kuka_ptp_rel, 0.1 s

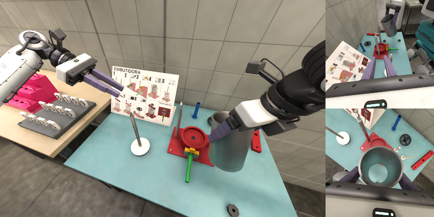R joints 129 61 -108 136 -78 80 59, 356 -204 260, 24 7 -97, 25 -97 -1, 107. L joints 72 51 -48 79 -55 92 -62, 499 181 327, -7 -82 -57, -100 9 0, 30. Torso joints 347. Base. Camera 153 2 561, 73 2 -68, 3 -100 0

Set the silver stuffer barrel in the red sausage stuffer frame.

R: PTP_REL {A1 -0.66, A2 -4.36, A3 -0.19, A4 0.24, A5 -2.83, A6 -0.26, A7 7.90}
R: GRIP(97.2)
L: PTP_REL {A1 -0.02, A2 -0.03, A3 -0.01, A4 -0.08, A5 -0.01, A6 0.01, A7 -0.06}
